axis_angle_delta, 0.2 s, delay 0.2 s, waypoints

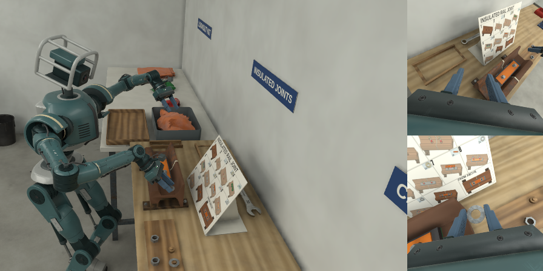R 575 -160 159, 70 11 -70, 15 -99 0, 38. L 440 309 320, 67 -32 -67, -43 -90 0, 50. Base. Camera 890 -1324 1018, -15 88 -45, 97 21 9

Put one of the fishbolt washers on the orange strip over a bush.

right position: -4.0 9.4 1.0; rotation: 0.00 0.03 1.00 9.7; gripper: 2.7
left position: 0.1 0.1 0.1; rotation: 0.26 0.32 -0.91 0.8; gripper: 4.9
base: 0.0 0.0 0.0
